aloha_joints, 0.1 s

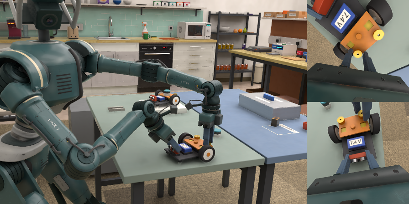R joints 47 11 -62 99 -150 74 29, 492 81 53, 48 42 -77, 65 -76 -1, 45. L joints 83 14 -89 46 -95 85 -167, 617 139 63, 0 0 -100, 33 94 0, 31. Torso joints 356. Base. Camera 640 -1035 535, -20 94 -27, 98 21 3
[1.456, 0.240, -1.545, 0.806, -1.651, 1.489, -2.915, 0.29, 0.823, 0.199, -1.090, 1.734, -2.611, 1.290, 0.509, 0.41, 0.356, 0.000, 0.000, 0.000]

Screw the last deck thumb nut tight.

[1.460, 0.241, -1.542, 0.809, -1.651, 1.495, -2.765, 0.29, 0.822, 0.199, -1.090, 1.734, -2.611, 1.289, 0.509, 0.37, 0.356, 0.000, 0.000, 0.000]
